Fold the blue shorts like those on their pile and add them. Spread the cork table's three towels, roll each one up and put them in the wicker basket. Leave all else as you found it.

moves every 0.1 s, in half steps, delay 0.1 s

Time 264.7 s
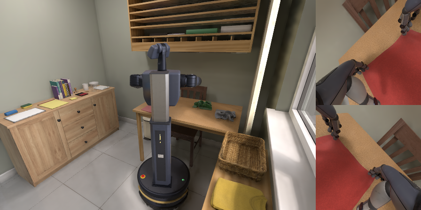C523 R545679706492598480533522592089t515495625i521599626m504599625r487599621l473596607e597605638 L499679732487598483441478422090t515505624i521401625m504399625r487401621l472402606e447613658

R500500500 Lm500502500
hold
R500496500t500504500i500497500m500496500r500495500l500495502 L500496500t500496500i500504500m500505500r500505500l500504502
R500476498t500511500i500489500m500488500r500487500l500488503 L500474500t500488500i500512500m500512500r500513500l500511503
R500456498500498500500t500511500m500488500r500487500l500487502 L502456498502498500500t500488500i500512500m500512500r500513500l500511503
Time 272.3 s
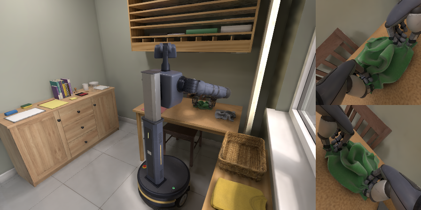C523 R642686655502600508518492598006t515536625i521561626m504554625r487554622l472555610e634610554 L605687674502600502433503426005t515466625i521447626m504444626r487446622l473445609e510623673

Rt500507500i500494500m500494500r500495500l500495500 Lt500491499m500507499r500505500l500505500
Rt500503499i500494500m500494499r500495500 Lt500496499i500503499m500506499r500505500l500504500
Ri500493500m500499499 Lt500493498i499504499m500502499
Ri500492498 Lt502481494i498510496m501505497
Rt500507498i500495498m501497498 Lt503469488i498516493m501507496
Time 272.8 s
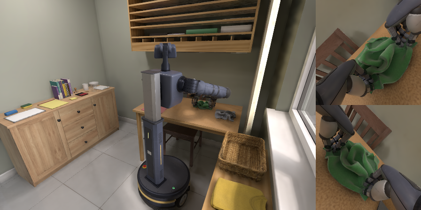C523 R642686655502600508518492598002t515536625i521554627m503552626r487547622l472549610e634609554 L605686674502600502433503426002t514466626i521450626m504449626r487453622l472451609e510623673

Rt501518495i499491497m501493498 Lt505462483i498521490m501510495
Rt503529489i498486494m501490496 L500504502
Rt504536483i498481491m501488494
R500502498 L500498502
R500492498 L500486502
R500478498m500488494 L502474502
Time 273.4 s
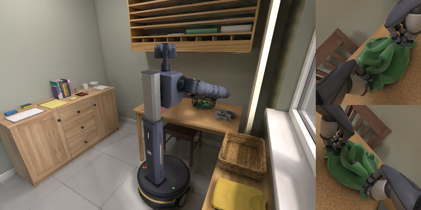C523 R642686655502600508518492598000t514540625i519555626m505552627r487547622l472549610e634609554 L605686674502600502433503426000t514463625i521448626m504449626r487453622l472451609e510623673

R502464498 L502464500
R500454498 L498454500
R500446500t504525487 L498446500
R498456500 L500456500
R500478500 L500480498
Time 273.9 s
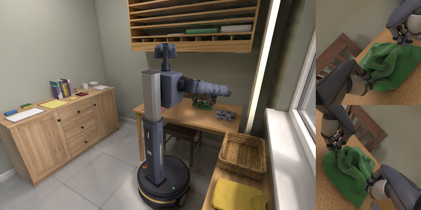C523 R642676655502600508518492598000t515547623i518555626m505546624r487547622l472549610e636605551 L605676675502600502433503426000t514463625i521448626m504449626r487453622l472451609e509619675

Rt503520490i502483493m500497497r500504500l500504500
hold
Rt503521490i500482493
Rt502521490
Rt501511494i496489495m500499499
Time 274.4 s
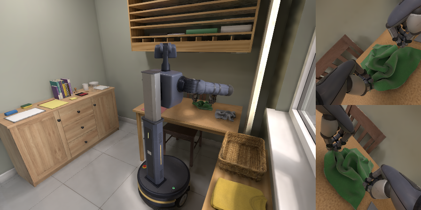C523 R642673655502600508518492598000t516549622i525553626m504547623r487551622l472553610e637603551 L605673674502600502433503426000t514463625i521448626m504449626r487453622l472451609e509618676

Rt500500499i496496498m500501501 L502500498e504494502
Rt499494501i497499500m500502502
hold
Ri499497499m499502501
Rt499497500
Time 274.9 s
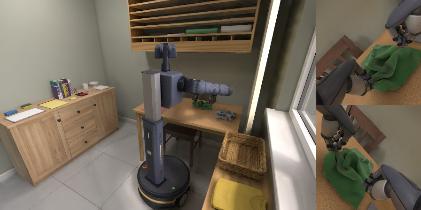C523 R642673655502600508518492598000t515547622i523553627m504548624r487551622l472553610e637604551 L606673674502600502433503426000t514463625i521448626m504449626r487453622l472451609e510618676

hold
hold
Rt499497501i500498500
Rm499503502
hold
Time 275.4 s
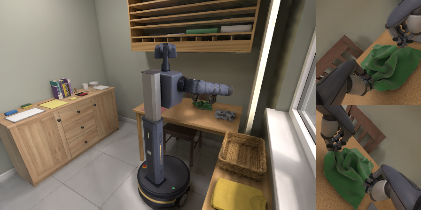C523 R642673655502600508518492598000t515546621i523553626m504547624r487551622l472553610e637604551 L606673674502600502433503426000t514463625i521448626m504449626r487453622l472451609e510618676

hold
Rt499497500
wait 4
Rt500500501
hold
Rt501500501m501500500
hold
Rm501499499
Ri499499499m500499499
hold
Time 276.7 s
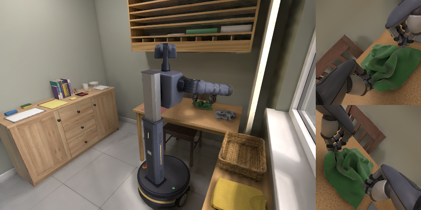C523 R642673655502600508518492598000t514544622i523552626m504550626r487551622l472553610e637604551 L606673674502600502433503426000t514463625i521448626m504449626r487453622l472451609e510618676

hold
hold
hold
hold
hold
hold
hold
hold
hold
hold
hold
Rt501500500
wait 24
R500504500t500497501i500500501m500501500r500502500l500502500e500496502
R500510500t500486502i501511502m499511501r500508500l499509501e500496502
R500512498500502500500t500475502i500522501m500523501r500518501l500520501
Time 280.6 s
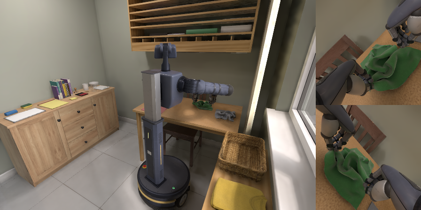C523 R642674655502600508518492598000t514543622i523553626m503551626r487552622l472554610e637603551 L606673674502600502433503426000t514463625i521448626m504449626r487453622l472451609e510618676

R502512498t500475501i500521500m501523500r500521501l501519500
R502514498500502500500i499515499r500514500l501513499
R502514498500502500500i499507499m501507499r500509499l501508499
R500512498t501498500i499503499r500506499l500506499
R500512498500502500500i499501499
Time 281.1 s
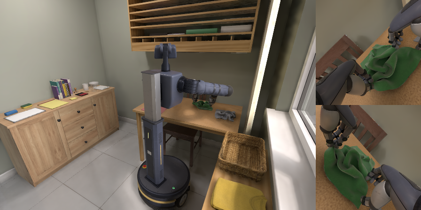C523 R643678654502600507519492598046t514516624i522577626m504576625r487575622l472577610e636605551 L606673674502600502433503426000t514463625i521448626m504449626r487453622l472451609e510618676

R500512498t501500501r500502500
R500512498500502500500
R502512498500502500500
R502512498500502500500
R500514498500502500500
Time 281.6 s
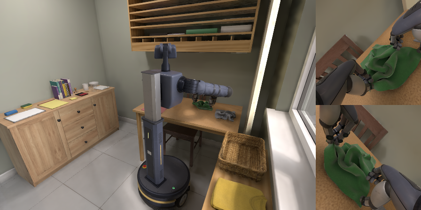C523 R643681654502600507521492597047t515516625i521578625m504577625r487578622l472580609e636607552 L606673674502600502433503426000t514463625i521448626m504449626r487453622l472451609e510618676

R500514498500502500500
R500516498
R500518500
R500518500
R500514500
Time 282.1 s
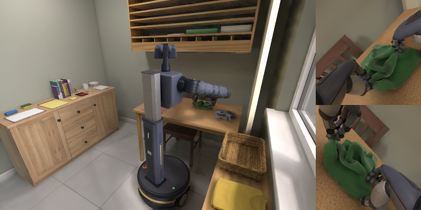C523 R643685654502600507522492597047t515516625i521578625m504577625r487578622l472580609e635609552 L606673674502600502433503426000t514463625i521448626m504449626r487453622l472451609e510618676

R500508500
hold
hold
R500506496t500505500i500496500m500496500r500496500l500495500
R500506494t500506500i500495500m500495500r500495500l500494500
R500506492498502500500m500495500r500495500l500494500
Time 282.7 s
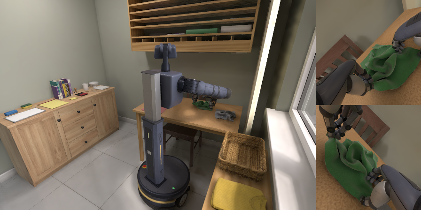C523 R643686653502600508522492597044t515517625i521577625m504575625r487576622l472577609e635610552 L606673674502600502433503426000t514463625i521448626m504449626r487453622l472451609e510618676

R498506492t500506500i500495500m500495500r500495500l500494500
R498506494498500500500t500506500i500495500m500495500r500495500l500495500
R500506492t500505500i500494500m500495500r500495500l500495500
R500506492t500506500i500494500m500495500r500495500l500495500
R498506492498500502500t500507500i500493500m500495500r500495500l500495500
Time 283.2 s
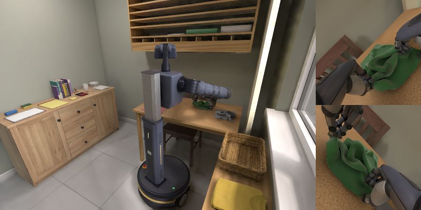C523 R643686652502600507522493597031t515523625i521572626m504567625r487568622l472568609e635610551 L605673674502600502433503426000t514463625i521448626m504449626r487453622l472451609e510618676

R498508492t500507499i500493499m500495500r500495500l500495500
R500508492496500500500t501507499i500492499m500495500r500495500l501495500
R499508490t501506499i500494499m500495500r500495500l501495500
R499506490i500498500m500495500r500495500l500495500
R497506490t500504500m500494500r500494500l500495500
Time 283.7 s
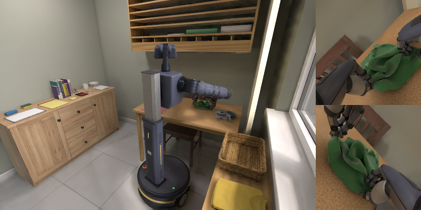C523 R642687650501600505522494597016t515532624i521566626m504560626r487560622l473560609e636610550 L606673674502600502433503426000t514463625i521448626m504449626r487453622l472451609e510618676

R497506490496500500500t500504500m500494499r500494500l500495500
R497506490m500494499r500494500l500495500
R497506490t500504500m500494499r500494500l500495500
R500508492498500502500t500505500m500494499r500494500l500495500
R500506494496500502500t500505500m500493499r500495500l500496500
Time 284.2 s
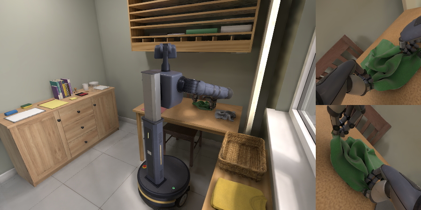C523 R642687649501600504522495597011t515536625i521567626m504555626r487551622l472552609e636609549 L606673674502600502433503426000t514463625i521448626m504449626r487453622l472451609e510618676

Rt500506500m500498499
R500508496t500508499
Rt500508499i500497499m501496498r500502500
Rt501515495i500491498m501492497r500504499l500504500
Rt503526489i499485496m501488495
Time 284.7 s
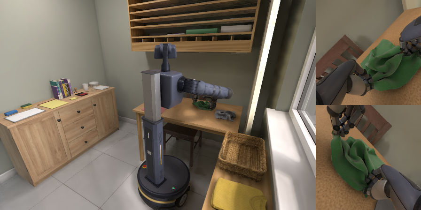C523 R642686648501600503522497597008t515538626i521566626m504555627r487548622l472549609e636609549 L605673674502600502433503426000t514463625i521448626m504449626r487453622l472451609e510618676

Rt504534483i499482494m501486493
hold
Rm501486494
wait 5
R500496498
R500484498
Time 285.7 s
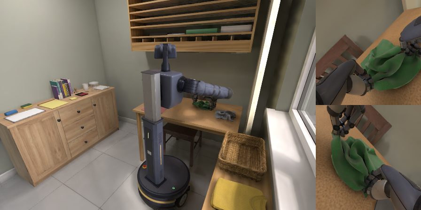C523 R642686648501600503522497597002t515540625i521560625m504555627r487551621l472553609e636609549 L605673674502600502433503426000t514463625i521448626m504449626r487453622l472451609e510618676

R500470498m501485493
R500458500e508472496
R506448508
R509450514
R507468512
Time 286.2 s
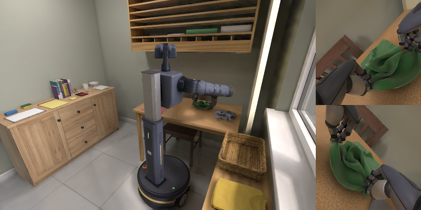C523 R642678649501600503522497597002t515541625i521560624m504555627r487551621l472553609e638604548 L606673674502600502433503426000t514463625i521448626m504449626r487453622l472451609e510618676

L500500500
hold
hold
hold
hold
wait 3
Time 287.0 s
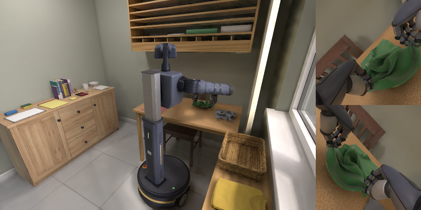C523 R643674650501600503522497597002t515541625i521560624m504555627r487551621l472553609e638602549 L606673674502600502433503426000t514463625i521448626m504449626r487453622l472451609e510618676

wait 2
R504474504510500497500 L500476504506498494500
R508450510518500495500 L500450508513498487500
R510438509520500495500 L499438510517500487500
R510440509520500495500 L499442510515500487500
R511442511522500495500 L501444512515498485500e491478512
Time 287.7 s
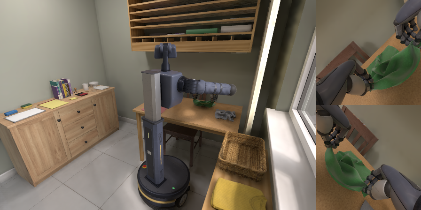C523 R645663652504599515522485596002t515541625i521560625m504555628r487551621l472553609e639600545 L606663676510599512434515426000t514463625i521448626m504449626r487453622l472451609e508616678

R511444511522500497500 L501444512515498485500
R510442509520500497500r500499500l500499500e505488480 L503442510517500487500
R508440510520500495500e505486482 L501442510515498487500
R506442510518500495500 L499444510513498487500
R503446510516500497500 L499444512513500489500
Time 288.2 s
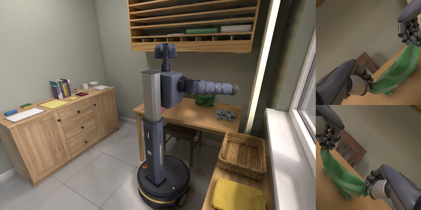C523 R648647656508594533521466592002t515541625i521561625m504556628r487550621l472552609e640598539 L607647680522594526439534429000t514463625i521448626m504449626r487453622l472451609e505611681

R503444510516502497500 L499444512512500491500
R503444510516502497500 L497444512511500489500
R503444510516500497500 L497444512511498489500e492476508
R501444510516500495500 L497444512511498489500
R501444510516502495500 L499444512512500491500
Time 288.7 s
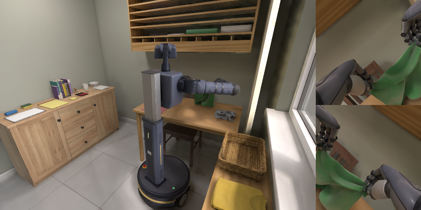C523 R649632659511588547520452585002t515542624i521561625m504556628r487550621l472552609e641597536 L606632684531588536443548433000t514462625i521448626m504449626r487453622l472451609e503606683

R500446508514502497500 L499446510512500491500
R503444510514500497500 L499444512513498489500
R503442510516500495500 L497444512513498489500
R501444510516500495500 L497444512511500489500e492476506
R501446510516500497500 L497444512511500489500
